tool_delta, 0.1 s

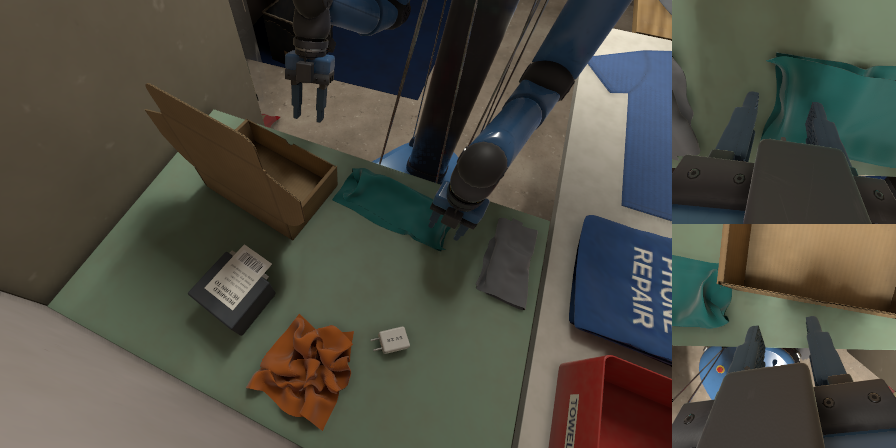R -75 552 579, -10 90 -41, -97 0 24, 44. L 232 671 347, 0 100 0, -85 0 53, 50. Base. Camera 702, -2 88 47, 100 2 0

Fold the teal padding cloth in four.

R500500500 L500500497500500500500 B500500500
